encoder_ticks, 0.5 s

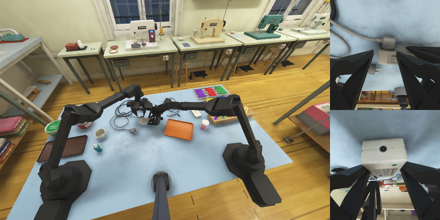R joints 51 40 79 46 33 -65, 381 59 23, 5 67 -74, -99 10 3, 48. L joints 41 46 53 11 96 -144, 415 112 53, -31 2 -95, -8 -100 0, 42. Camera -83 -9 665, 65 -7 -76, -11 -99 0
2634,2504,2947,2566,2418,1305,48,2513,2574,2647,2172,3138,409,42

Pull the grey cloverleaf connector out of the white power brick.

2631,2507,2940,2570,2432,1295,44,2513,2571,2657,2173,3131,407,37
